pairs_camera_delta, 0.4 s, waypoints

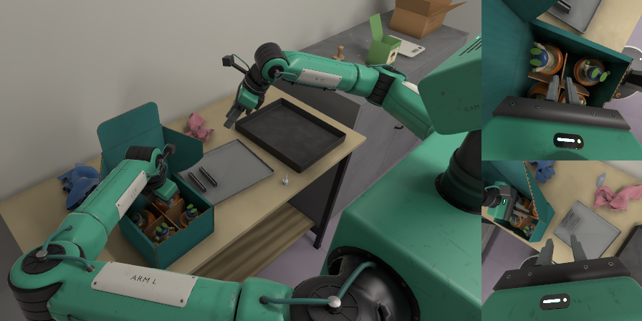R -31 -116 1009, -51 62 60, 11 -64 76, 35. L -212 120 1024, 10 57 81, 82 42 -40, 14. Base. Camera 906, 4 -74 -68

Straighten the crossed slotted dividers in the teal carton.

R: position x=+0 y=+0 z=+0 | L: position x=-2 y=+26 z=+19 rotation rx=+0.0 ry=+0.3 rz=+0.9 | base forward=+0 left=+0 turn_left=+0.0
